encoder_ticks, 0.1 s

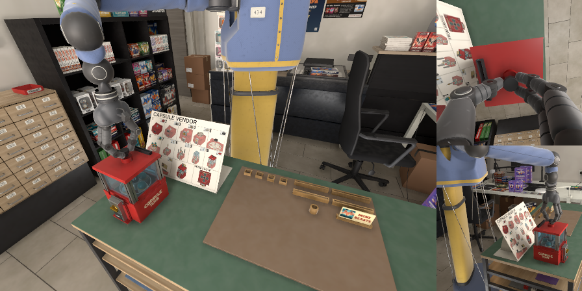R joints 91 70 -105 102 -75 -3 159, 675 -564 267, 1 0 -100, 80 -60 1, 21, tips 0 -22 176, 15 21 178, -15 21 178. Torso joints 936. Base. Camera 1244 -208 650, -84 -4 -55, -3 100 -2
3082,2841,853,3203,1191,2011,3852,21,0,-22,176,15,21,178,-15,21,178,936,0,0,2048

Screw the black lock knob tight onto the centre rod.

3080,2841,856,3202,1190,2011,3850,8,0,-23,176,15,22,178,-15,22,178,936,0,0,2048
